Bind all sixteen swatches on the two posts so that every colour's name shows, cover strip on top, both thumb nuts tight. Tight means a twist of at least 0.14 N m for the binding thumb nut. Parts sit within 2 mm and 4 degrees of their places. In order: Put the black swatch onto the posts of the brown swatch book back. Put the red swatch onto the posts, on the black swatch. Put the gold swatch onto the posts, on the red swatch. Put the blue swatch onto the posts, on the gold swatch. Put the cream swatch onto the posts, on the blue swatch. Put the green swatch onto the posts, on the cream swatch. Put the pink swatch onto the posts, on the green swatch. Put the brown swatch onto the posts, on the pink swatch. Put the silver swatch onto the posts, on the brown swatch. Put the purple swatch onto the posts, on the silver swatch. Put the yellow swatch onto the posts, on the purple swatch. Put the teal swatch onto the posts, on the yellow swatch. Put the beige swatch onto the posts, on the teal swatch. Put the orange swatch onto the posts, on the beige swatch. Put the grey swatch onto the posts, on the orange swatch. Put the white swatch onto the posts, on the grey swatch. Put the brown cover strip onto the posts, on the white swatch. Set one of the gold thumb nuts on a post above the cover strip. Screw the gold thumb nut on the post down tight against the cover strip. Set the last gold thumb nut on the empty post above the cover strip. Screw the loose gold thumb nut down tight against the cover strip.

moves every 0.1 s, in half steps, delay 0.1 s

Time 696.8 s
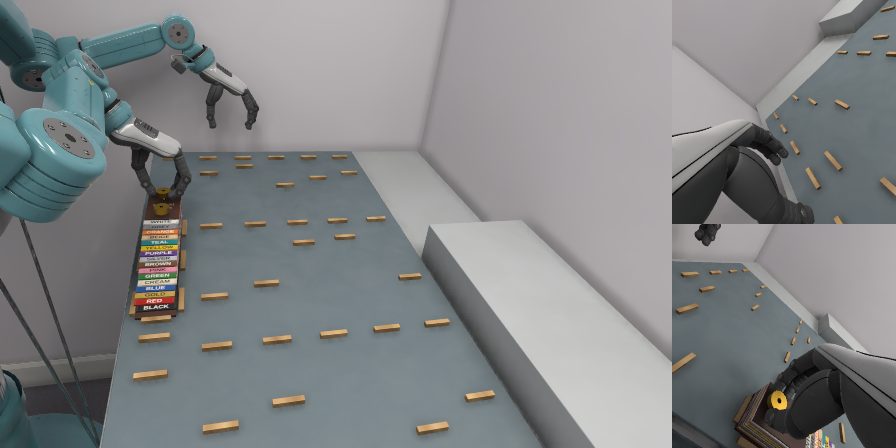C532 R430605438500600500599500517019t515529624i524564625m506564625e426559364 L446600517500600500403500475065t515493624i521413626m504413625e356567488

R500500500500440500500t500498500i500502500m500503500
R501500498500418500500i500502500e549500440
R501502498500404500500
R501500498500396500500t500499500i500502500m500501500
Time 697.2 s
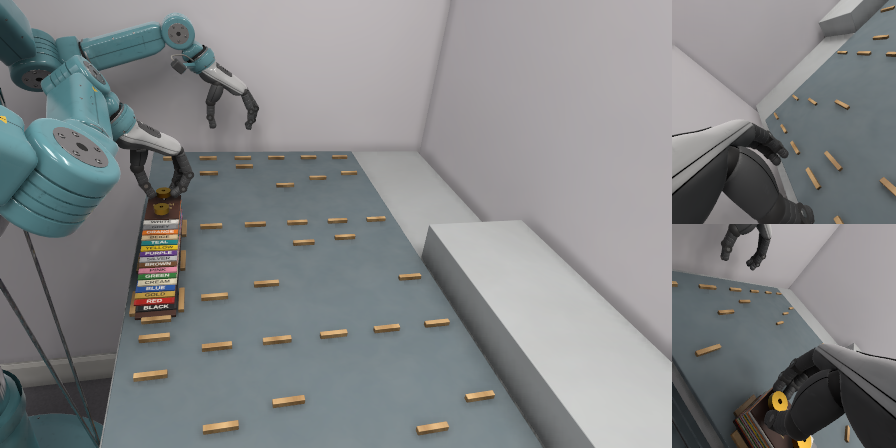C532 R430605438501600500584500555023t514528624i524566625m506566625e434559355 L446601517500600500403500475065t515493624i521413626m504413625e356567488

R500500500499394502500t500498500m500501500
R500500500499394502500m500501500e556442468
R503500499499398502500t501498500i500501500m500501500
R504500500501410503500
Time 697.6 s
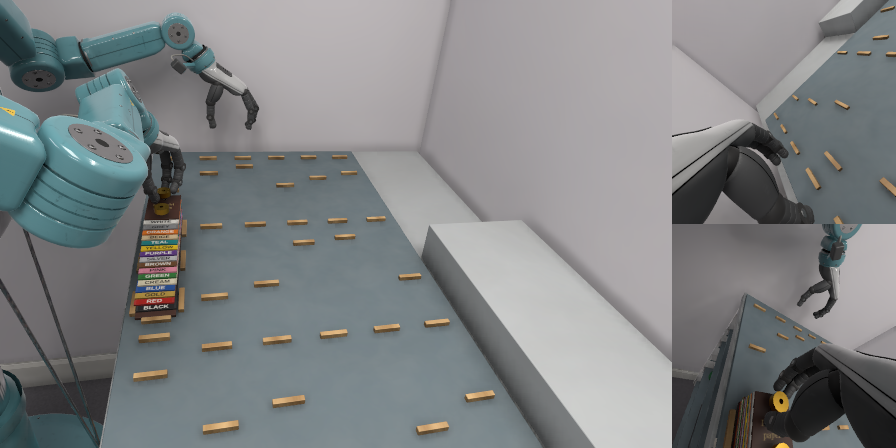C532 R430605438501600499521500598027t514526624i524568625m506568625e446551345 L446600517500600500403500475065t515493624i521413626m504413625e356567488

R504498501501420503500
R504498501499424502500e498486523
R501498503499424502500
R499500502499424502500
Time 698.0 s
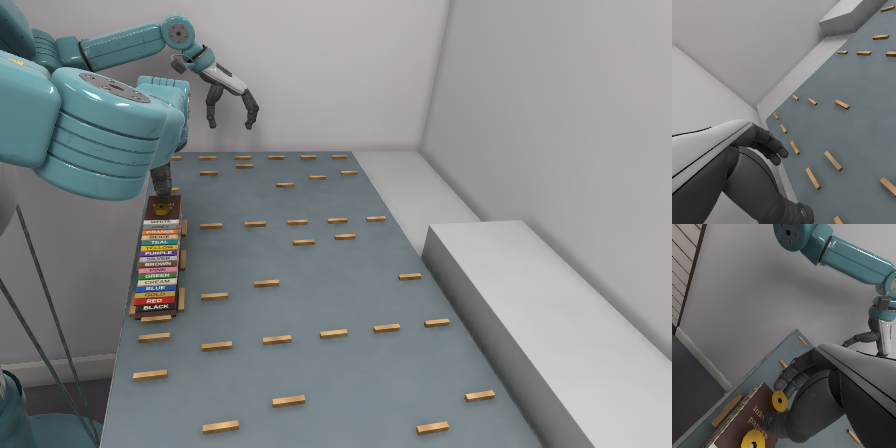C532 R431605438501600500460501592028t515525624i524568625m506568625e450542348 L446600517500600500403500475065t515493624i521413626m504413625e356567488

R502502501500416500500
R500502500500406500500
R497498501502428501500
R497498501500466500500
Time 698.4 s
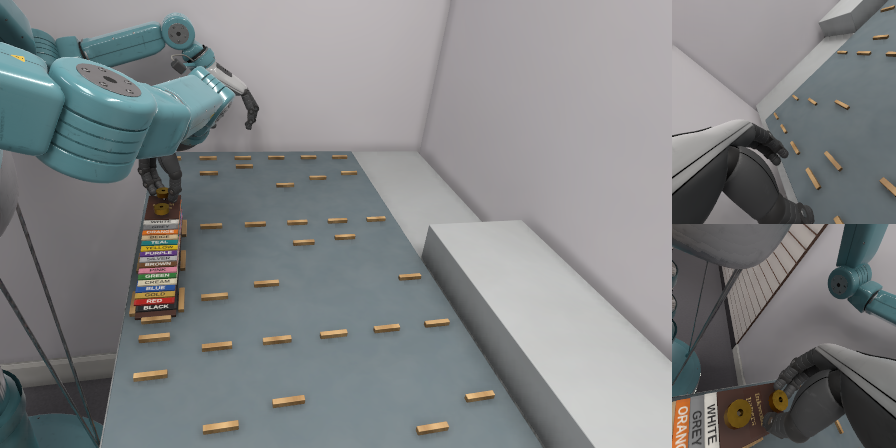C532 R431605438500600500414500551028t515525624i524568625m506568625e443542361 L446600517500600500403500475065t515493624i521413626m504413625e356567488

hold
hold
R500500500
Re504492500
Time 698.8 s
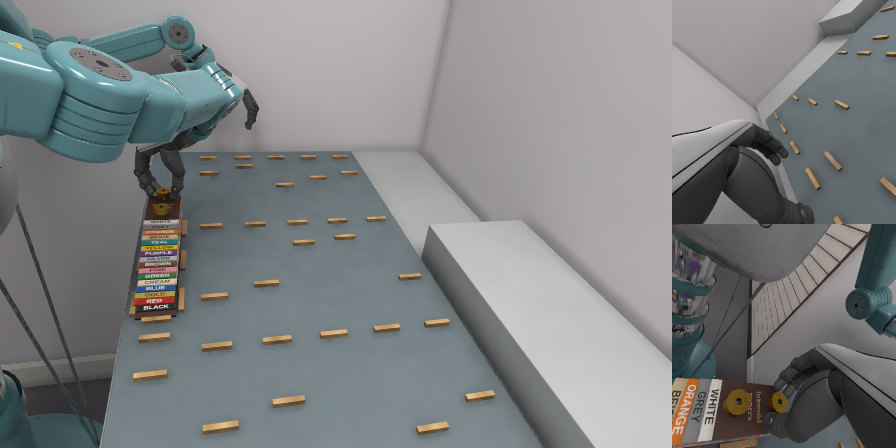C532 R430605438500600500407500538028t515525624i524568625m506568625e440541366 L446600517500600500403500475065t515493624i521413626m504413625e356567488

R500500500500500500500e509478504
Re510468506
Re510466508
Re507468509
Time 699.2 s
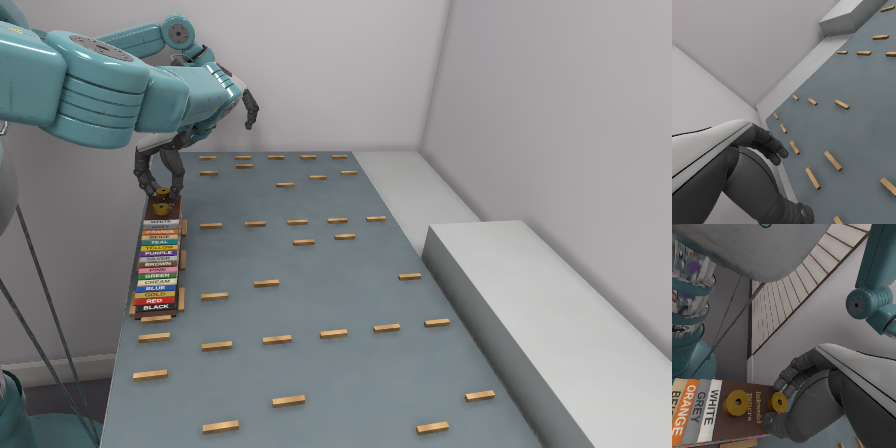C532 R430605438500600500408500538028t515525624i524568625m506568625e441537366 L446600517500600500403500475065t515493624i521413626m504413625e356567488

Re505468510
Rt500504500i500496500m500496500
R500500500500502500500
Rt500504500i500496500m500496500
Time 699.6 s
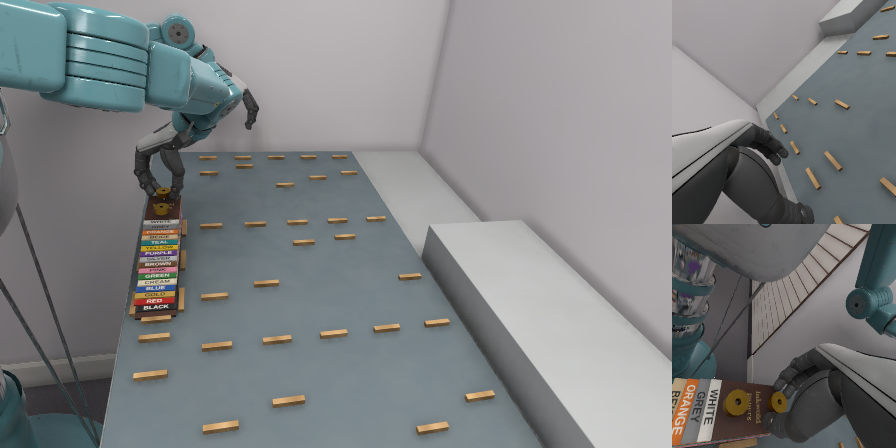C532 R430605438500600500407500538027t515526624i524568625m506567625e443531368 L446600517500600500403500475065t515493624i521413626m504413625e356567488

R500500500500502500500t500499500i500501500m500501500
R500500500500506500500t500503499i500499500m500499500
R500500500500514500500t501507498i500498499m500498499e512510481
R501502498500528500500t501510498i499496499m500496499
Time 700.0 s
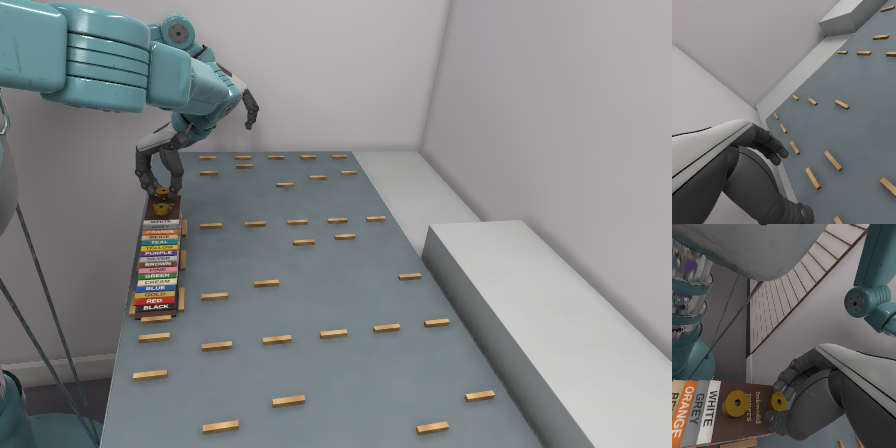C532 R430605438500600500409500541022t515528624i524565625m506565625e443531367 L446600517500600500403500475065t515493624i521413626m504413625e356567488

R499502497500548500500t501507498e532516446
R498500499500564500500e534520436
R500500500502572501500t502507498i500497499m500497499e529518436
R498500499502574501500e521516446
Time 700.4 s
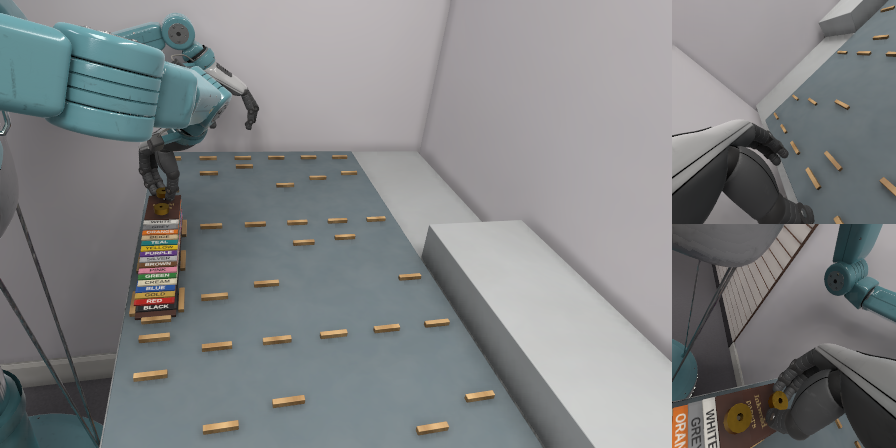C532 R431605438500600499426501568018t515530623i523564625m506563625e449534357 L446601517500600500403500475065t515493624i521413626m504413625e356568488

R498500499500576500500i500496499e510524452
R498500499500576500500e500536461
R498500499502576501500
R497500501502584501500
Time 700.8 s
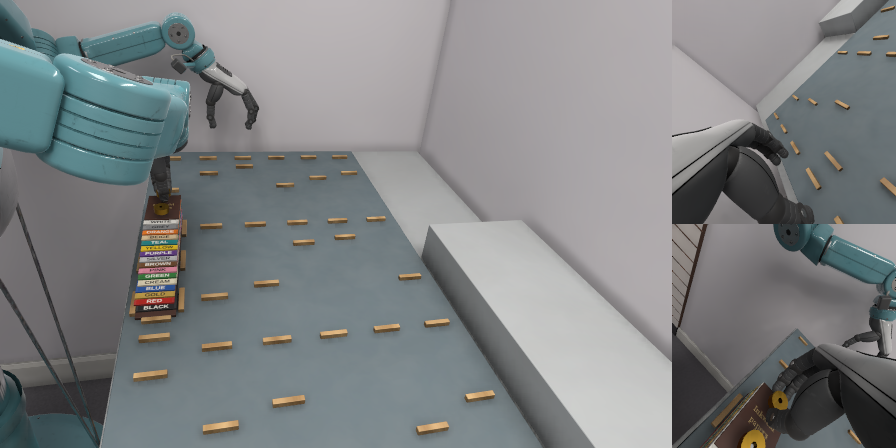C532 R430605438501600500473501596018t515531623i524563625m506563625e452539347 L446600517500600500403500475065t515493624i521413626m504413625e356567488

R497500501500594500500
R497500501500600500500
R499500502500602500500
R499498502501602498500
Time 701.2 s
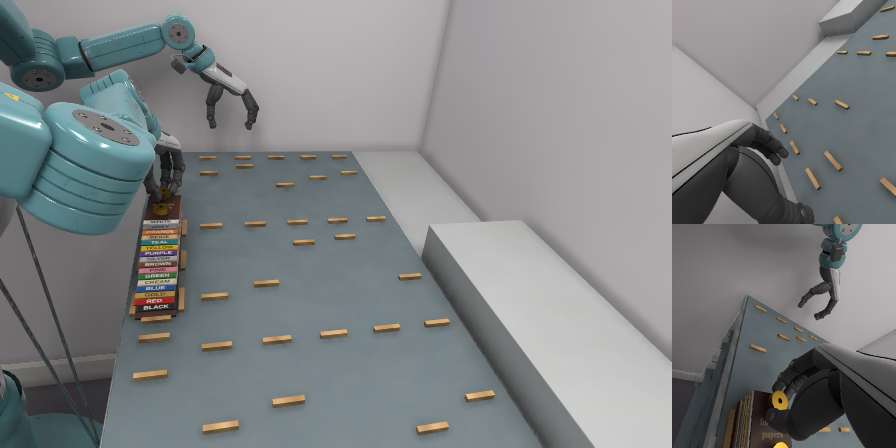C532 R430605438500600500538500593018t515530623i524563625m506564625e446551346 L446600517500600500403500475065t515493624i521413626m504413625e356567488

R499498502499602497500e436532565
R499500502498602499500
R499500502498598499500e432508574
R498498499498566499500t503508499m500496499
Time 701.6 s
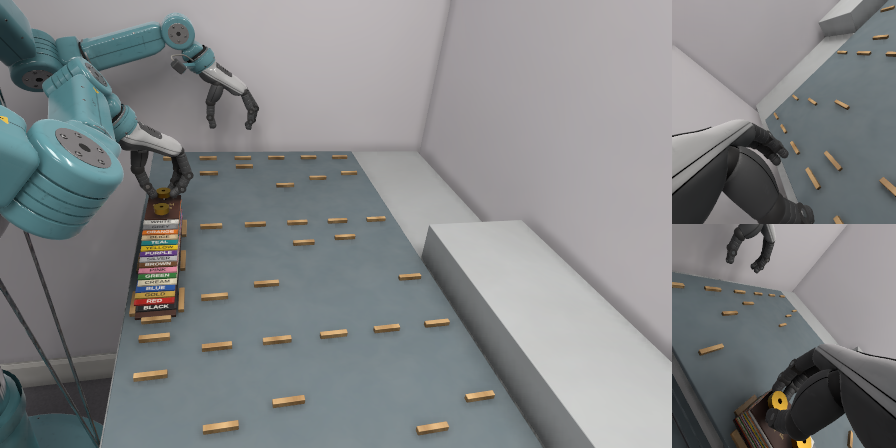C532 R430605438500600501591500543018t514530623i524563625m506563625e432559358 L446600517500600500403500475065t515493624i521413626m504413625e356568488

R498498499
hold
R498500499498500499500
Rt502505499i499498500m500497499
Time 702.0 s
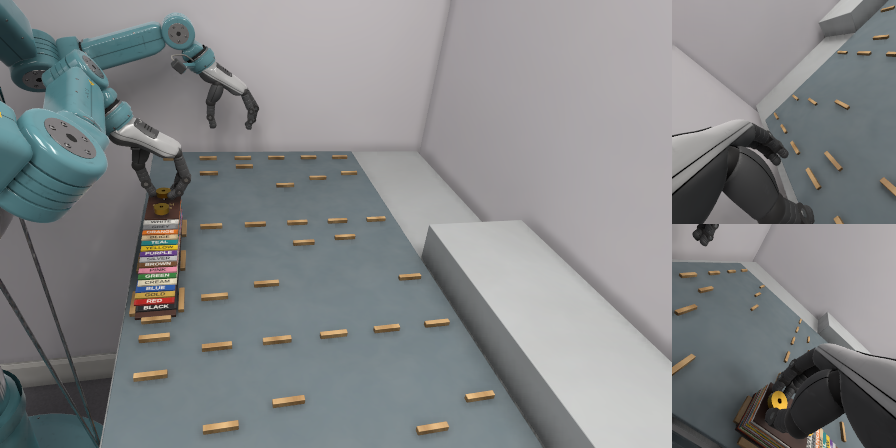C532 R430605438500600500599500515018t515530624i524563625m507563625e426559364 L446600517500600500403500475065t515493624i521413626m504413625e356568488

R499500502498496499500t500502500i500499500m500499500
R500500500500490500500t500499500i500500499m500501500
R500500500500470500500t500499500i500501500
R500500500500448500500t500498500i500502500m500502500
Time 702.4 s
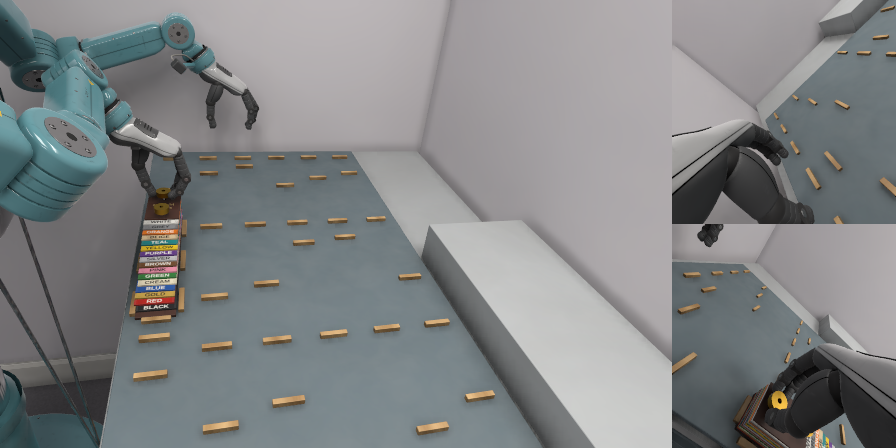C532 R430605438501600500598499518019t515530624i524564625m507564625e427559364 L446600517500600500403500475065t515493624i521413626m504413625e356568488

R500500500500424500500t500497500i500502500m500502500e546500443
R501500498500406500500m500502500
R501500498499398502500e552488432
R501500498499396502500t500499500m500502500
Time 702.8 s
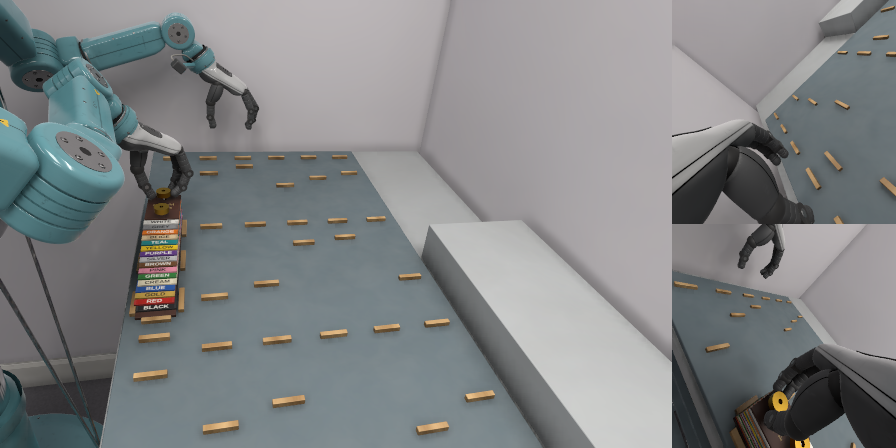C532 R430605439501600500576499565025t515527624i524567625m507566625e436558353 L446600517500600500403500475065t515493624i521413626m504413625e356568488

R503500499499396502500t500499500i500501500
R503500499499396502500
R502500501501404503500i500501501
R502500501501414503500
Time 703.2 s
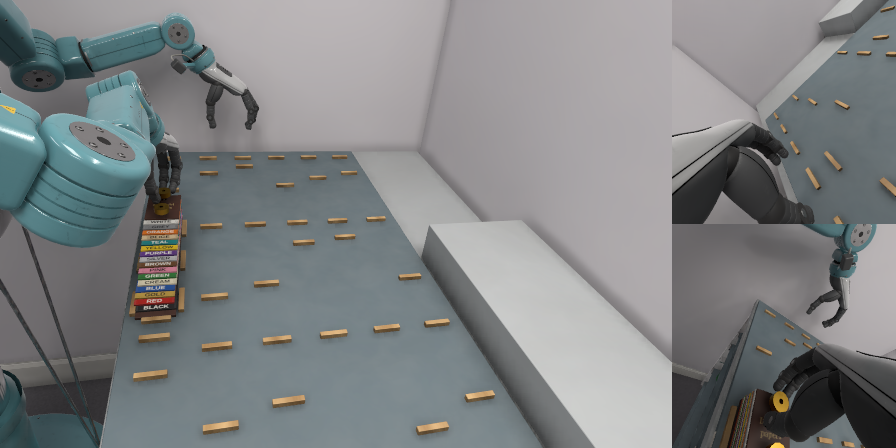C532 R430605438501600499508501600027t515526624i524567625m507568625e447550345 L446600517500600500403500475065t515493624i521413626m504413625e356568488

R504500501499420502500i500501500
R504500501499420502500
R502498501499420502500
R501500503500412500500
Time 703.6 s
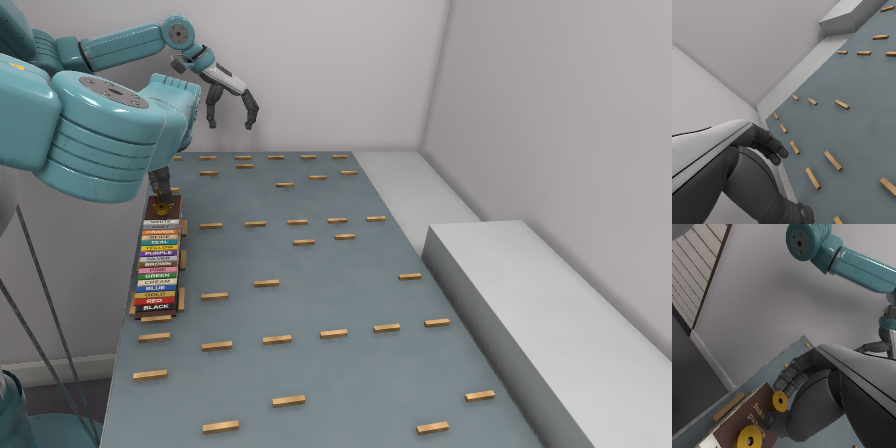C532 R430605438500600499449501586028t515526624i524568625m507568625e449542349 L446600517500600500403500475065t515493624i521413626m504413625e356568488

R501500503500404500500
R497498501501426503500
hold
R501500498499492497500
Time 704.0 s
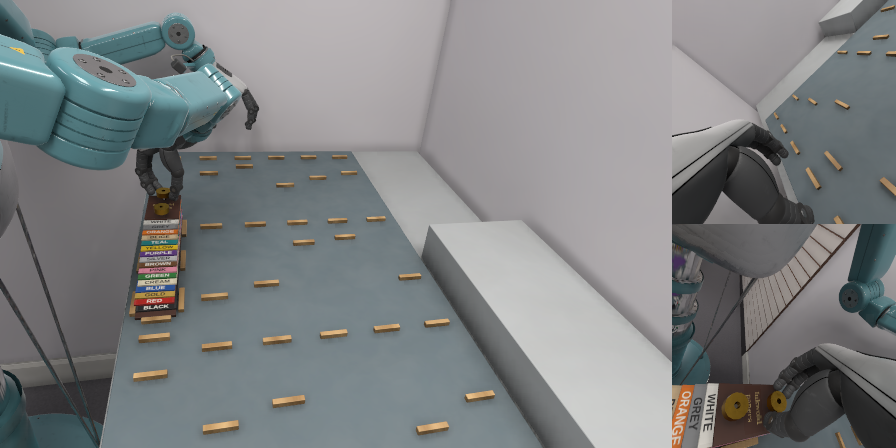C532 R430605439499600500409499541028t515526624i524569625m507568625e441542364 L446601517500600500403500475065t515493624i521413626m504413625e356568488

hold
hold
Re504490501
Re509476504
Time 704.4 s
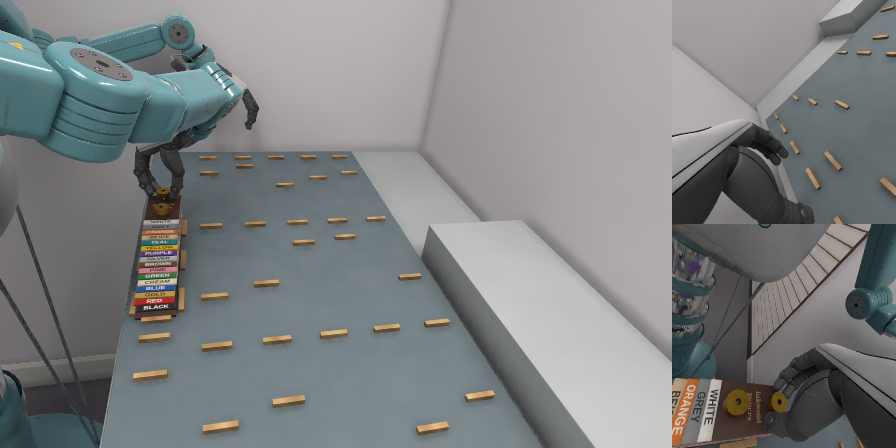C532 R430605438500600500408500538028t515526624i524569625m507568625e440541366 L446600517500600500403500475065t515493624i521413626m504413625e356568488

R500500500e511468504
Re510468508
Re507468509
Re505468510
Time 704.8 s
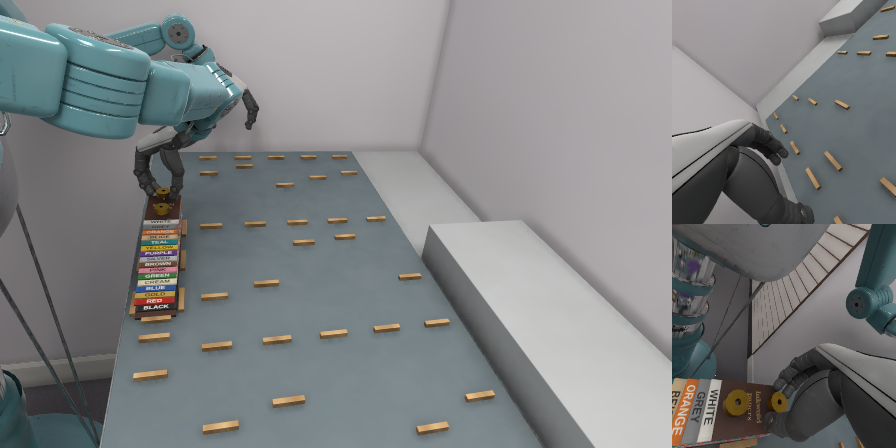C532 R430605438500600500408500538028t515526624i524569625m507568625e442535367 L446600517500600500403500475065t515493624i521413626m504413625e356568488

Rt500505500i500496500m500495500e502474507
R500500500500502500500
Ri500496500m500495500
R500500500501502503500t500501500i499500500m500499500
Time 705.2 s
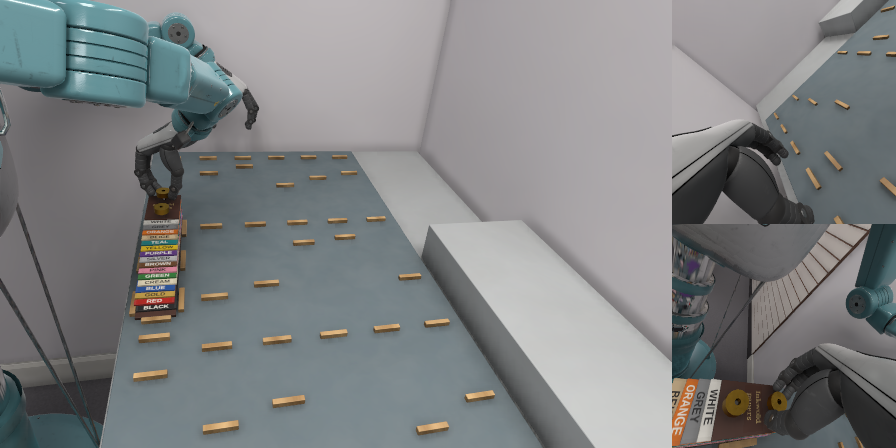C532 R430605439500600500408500539022t515529624i524566625m507565625e443530368 L446600517500600500403500475065t515493624i521413626m504413625e356567488

R500500500501506503500t501505499i499499500m500499499e507510488
R498500499500514500500e512514479
R498502499498528499500i500498500m500498499e520512465
R498502499500548500500e531512448
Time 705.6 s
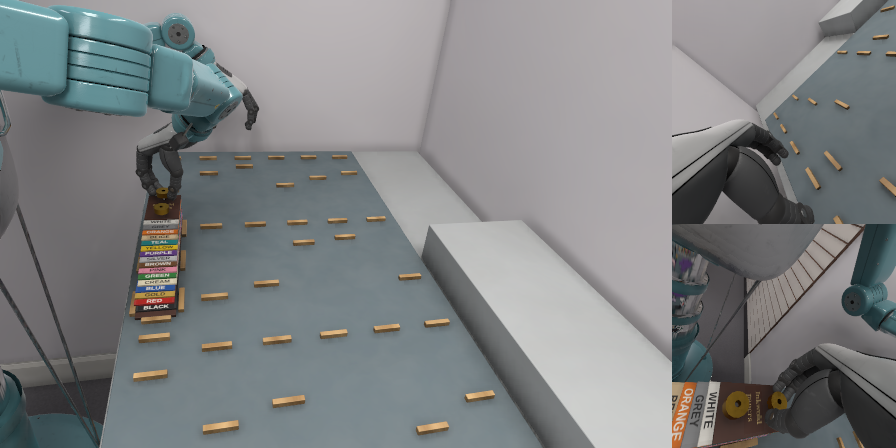C532 R430605438500600500410500544019t515530624i523565625m507564625e444532366 L446601517500600500403500475065t515493624i521413626m504413625e356568488

R499500497500564500500t501506499m500497500e534514436
R501500498500570500500t502507498i500498499m500497499e529514438
R498500499500572500500t503507498i500497499e521514446
R498500499502572501500t503507498m499496498e514520454
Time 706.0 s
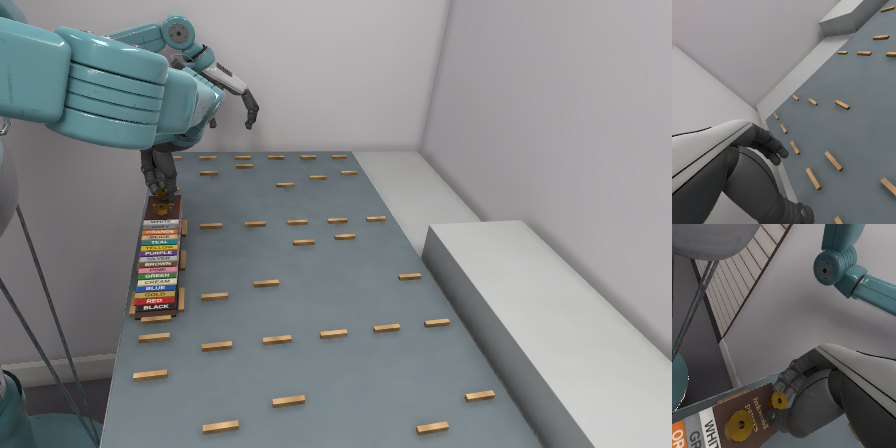C532 R431605438500600499436501577018t514531624i524564625m507563625e450534355 L446600517500600500403500475065t515493624i521413626m504413625e356567488

R496500499502572501500t503508498i499496499m499495498e505532461
R496500499502574501500t503509498
R497500501501582498500
R499500502501590498500i500495499
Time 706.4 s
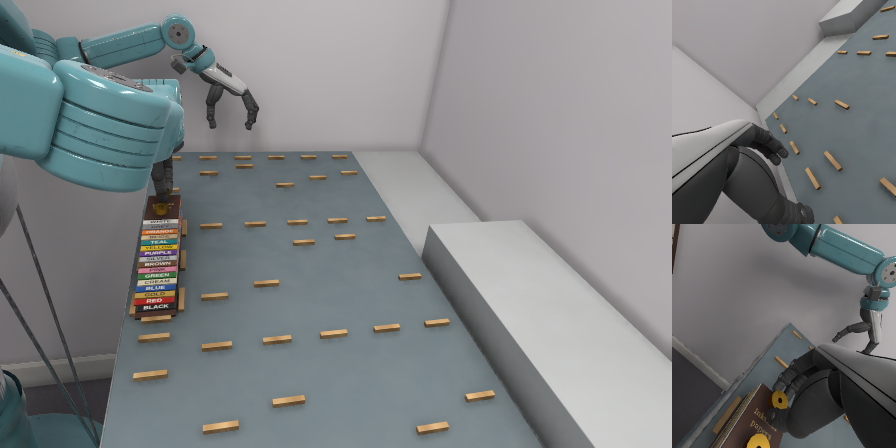C532 R430605438500600500484500599017t514531624i523564625m506563625e452540346 L446601517500600500403500475065t515493624i521413626m504413625e356568488

R499500502503598499500
R499498502503602499500
R497498501501602498500
R499500504501602498500e434536560
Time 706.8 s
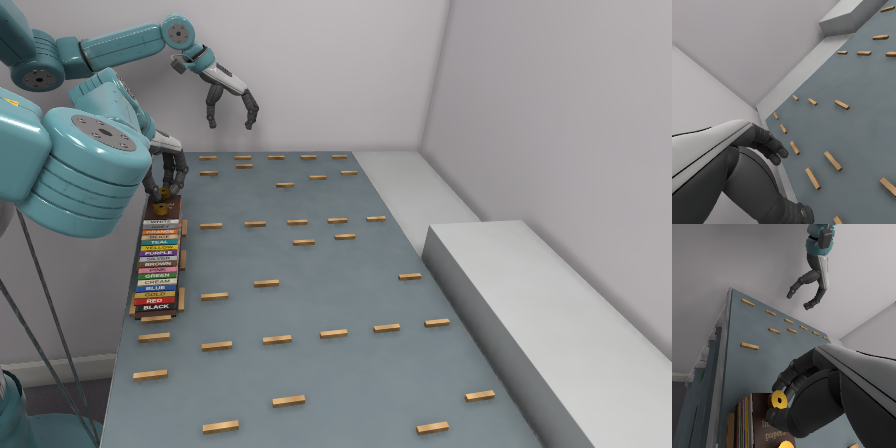C532 R430605438500600500551500586017t514531624i524564625m506562625e444552348 L446600517500600500403500475065t515493624i521413626m504413625e356568488

R499500504501602498500
R499498502499600497500t503508498i499497499m500497499
R497498501498572499500m500498500
R497498501498532499500t503507498
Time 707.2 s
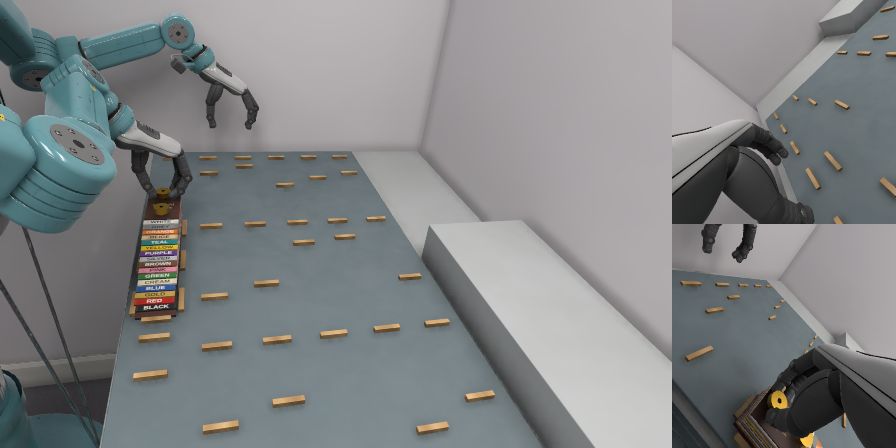C532 R430605438500600500596500529017t514531624i524563625m506562624e429559361 L446600517500600500403500475065t515493624i521413626m504413625e356567488

hold
hold
R499500502501500498500
hold
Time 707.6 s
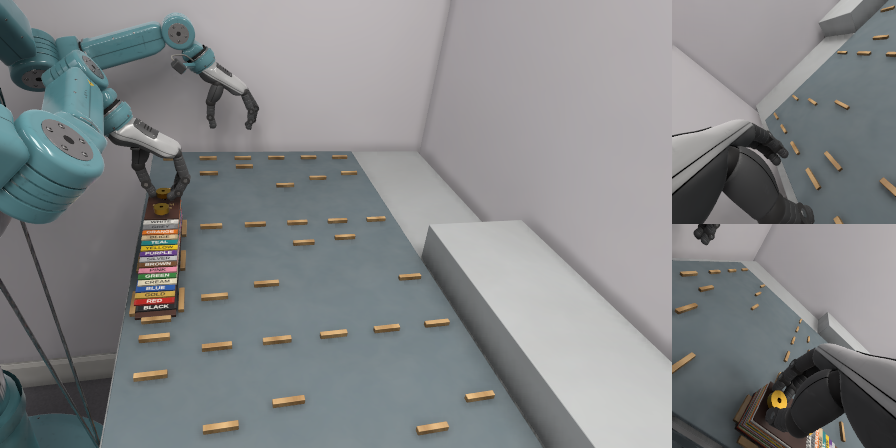C532 R430605438500600500599500515017t515531624i524564625m506563625e426559364 L446600517500600500403500475065t515493624i521413626m504413625e356567488

Rt502505499i499497499m500498499
R500498500500496500500t500501500i500499500m500499500
R499498502500484500500t500499500i500501500m500501500e518494492
R502500501500464500500t500499500i500502500m500502500
